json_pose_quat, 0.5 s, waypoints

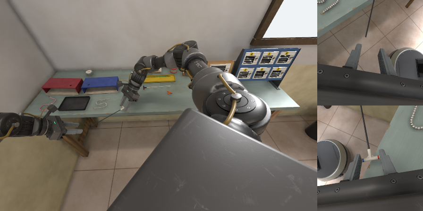R 577 -361 54, 16 63 -76, 97 -24 0, 40. L 622 -108 96, -14 -64 -76, -98 21 0, 38. Camera 97 -65 650, 39 -54 -75, -81 -59 0
{"right": {"position": [0.577, -0.361, 0.054], "rotation": [0.211, -0.740, -0.578, -0.271], "gripper": 0.040}, "left": {"position": [0.622, -0.108, 0.096], "rotation": [0.270, 0.589, -0.730, 0.218], "gripper": 0.038}}

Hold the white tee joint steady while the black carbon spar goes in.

{"right": {"position": [0.577, -0.449, 0.041], "rotation": [0.206, -0.752, -0.561, -0.276], "gripper": 0.030}, "left": {"position": [0.623, -0.101, 0.118], "rotation": [0.271, 0.588, -0.730, 0.219]}}
